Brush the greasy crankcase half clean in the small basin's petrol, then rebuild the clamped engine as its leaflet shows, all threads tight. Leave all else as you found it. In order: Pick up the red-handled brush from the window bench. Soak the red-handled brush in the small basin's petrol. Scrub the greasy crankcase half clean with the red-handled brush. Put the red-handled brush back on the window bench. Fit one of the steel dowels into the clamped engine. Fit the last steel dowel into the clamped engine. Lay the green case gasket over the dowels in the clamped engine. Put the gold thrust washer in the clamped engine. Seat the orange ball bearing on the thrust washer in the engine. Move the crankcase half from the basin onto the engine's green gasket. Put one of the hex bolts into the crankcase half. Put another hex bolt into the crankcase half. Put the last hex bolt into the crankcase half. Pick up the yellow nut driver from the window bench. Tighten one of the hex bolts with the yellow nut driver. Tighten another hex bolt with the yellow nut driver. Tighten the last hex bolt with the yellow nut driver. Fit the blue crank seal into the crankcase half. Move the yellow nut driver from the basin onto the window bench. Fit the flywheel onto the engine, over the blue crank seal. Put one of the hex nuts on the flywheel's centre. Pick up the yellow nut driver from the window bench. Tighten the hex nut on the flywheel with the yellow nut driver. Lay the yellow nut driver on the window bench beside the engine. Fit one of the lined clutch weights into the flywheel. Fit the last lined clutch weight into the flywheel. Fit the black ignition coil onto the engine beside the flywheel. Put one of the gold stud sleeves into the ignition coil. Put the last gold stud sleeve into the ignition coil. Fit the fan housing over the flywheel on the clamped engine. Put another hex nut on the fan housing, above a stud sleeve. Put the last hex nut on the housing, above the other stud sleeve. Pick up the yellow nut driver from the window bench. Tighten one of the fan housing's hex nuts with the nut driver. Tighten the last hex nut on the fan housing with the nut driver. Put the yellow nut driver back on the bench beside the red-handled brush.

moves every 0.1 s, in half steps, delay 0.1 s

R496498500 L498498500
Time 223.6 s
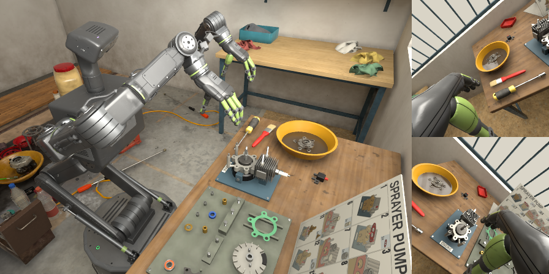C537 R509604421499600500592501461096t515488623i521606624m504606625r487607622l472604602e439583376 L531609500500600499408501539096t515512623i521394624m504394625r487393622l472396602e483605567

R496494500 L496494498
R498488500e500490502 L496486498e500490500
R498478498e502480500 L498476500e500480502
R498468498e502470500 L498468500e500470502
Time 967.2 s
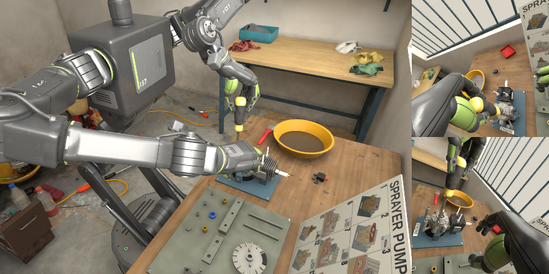C537 R520613371518593531583469546047t515516624i524578626m506578626r490540566l479539560e422553333 L523591407501600500401501487022t514473624i521437626m504434626r487443622l472441609e526527473

hold
L500498504
hold
L499498506500502500500
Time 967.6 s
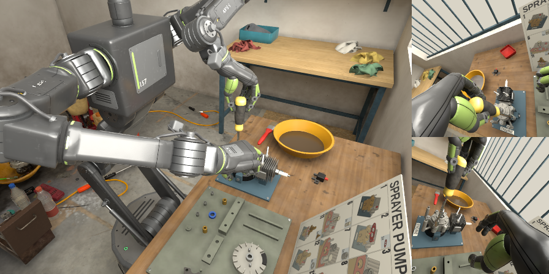C537 R520613371518593531583469546047t515516624i524578626m506578626r490540566l479539560e422553333 L523591407501600500401501487022t514473624i521437626m504434626r487443622l472441609e526527473

hold
L500496504
L502496504
hold
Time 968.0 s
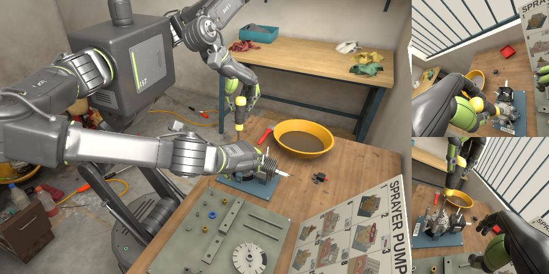C537 R520613371518593530583469546047t515516624i524578626m506578626r490540566l479539560e422553333 L524591407501600500401501488022t514473624i521437626m504434626r487443622l472441609e526527474

L500498504500502500500t503474491
hold
hold
hold
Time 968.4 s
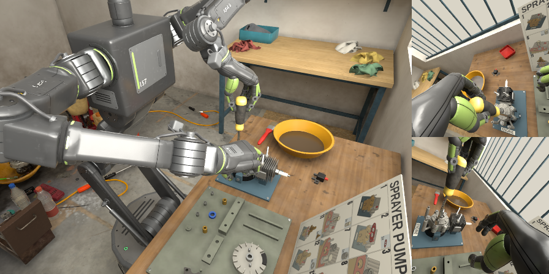C537 R520613371518593531583469546047t515516624i524578626m506578626r490540566l479539560e422553333 L524591407501600500401501489022t515473624i521437626m504434625r487443622l472441609e526527474

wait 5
Lt502477493i500516495m501510497
Lt501479494i500515495m500509497
L498496502t501481494i499514495
Lt501481494m500508497
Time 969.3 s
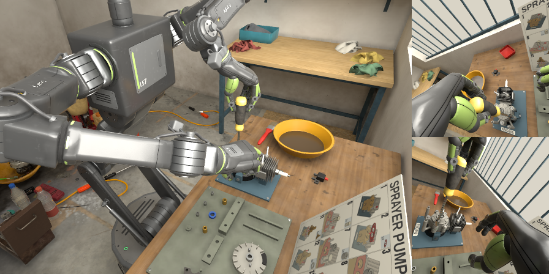C537 R520613371518593531583469546047t515516624i524578626m506578626r490540566l479539560e422553333 L524591407501600500401501488023t515474624i522437626m504434626r487443622l472441609e526527474

L498498502t501482495i499513496
L498498502t501482495i500512496
L498498502t501483495
hold
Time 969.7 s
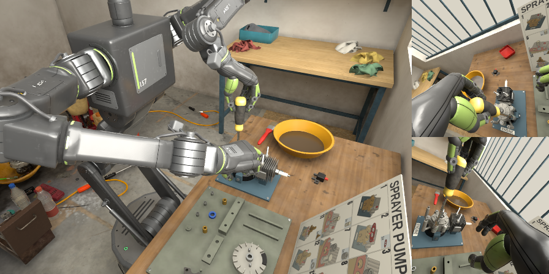C537 R520613371518593531583469546047t515516624i524578626m506578626r490540566l479539560e422553333 L523591407501600500401501488023t515474624i521438626m504434626r487443622l472441609e526527474

hold
L498498502500502498500t501483496m501507498
L498500504500504498500
L498500504500506500500
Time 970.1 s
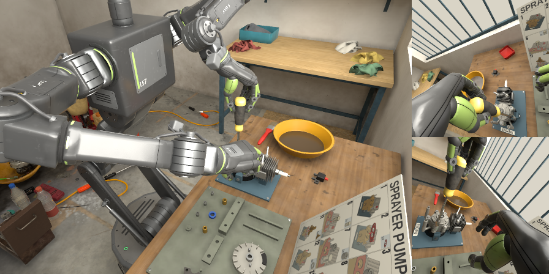C537 R520613371518593531583469546047t515516624i524578626m506578626r490540566l479539560e422553333 L523591406502600500401502490023t515474624i522438626m504435626r487443622l472441609e526527473

L500500504498506500500
L500500504498506500500
L500500504500506500500
L500500504500506500500
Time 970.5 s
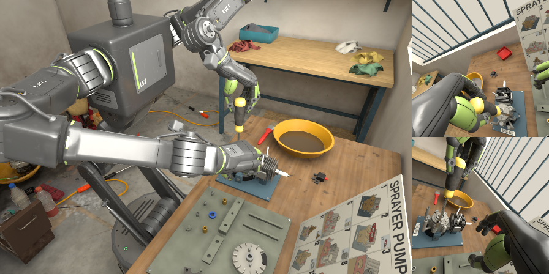C537 R520613371518593530583469546047t515516624i524578626m506578626r490540566l479539560e422553333 L523591407502600500400502494023t515474624i522438626m504435626r487443622l472441609e527527475

L498500502500504500500
hold
L498500504500502500500
L500500504
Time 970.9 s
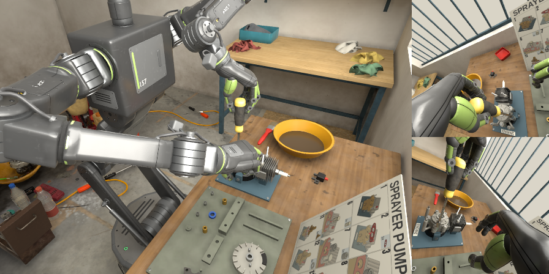C537 R520613371519593530583469546047t515516624i524578626m506578626r490540566l479539560e422553333 L523591407502600500400502497023t515474624i522438626m504435626r487443622l472441609e527527475

hold
R501498506504500502500t500499500i500501500m500501500 Lt502479494i499512496m500507497
R504494517519500514500 L500496504t503473491i499516494m500509496
R509492529535498528500 L500492504t503472490
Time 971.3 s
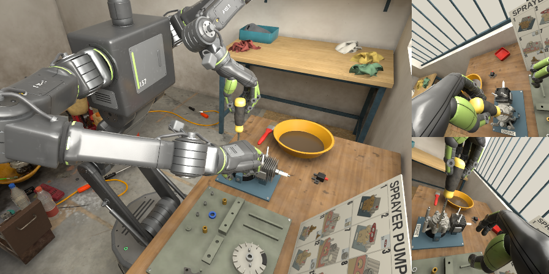C537 R520613372516593534584469545047t515516624i524578626m506578626r490540566l479539560e422553333 L523591407502600500400502497023t515474624i522438626m504435626r487443622l472441609e527527475

R514492536544498537500 L500490504t503471490i498518494m500511496r500502500l500501500
R514492540550498539500 L499492506
R512492541552498538500 L497494506
R512492543552498538500
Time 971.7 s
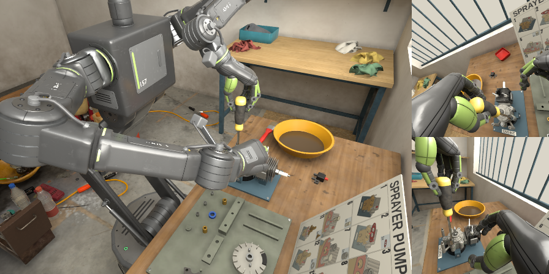C537 R523611381491576564590479537048t515515624i524578626m506578626r490540566l479539560e433556334 L523590407502600500400502497022t516474624i520438626m503435626r487444622l472442609e527527476

R512494543552498538500 L498496504
R512494543553498536500
R509496545555498536500
R509496547555498534500
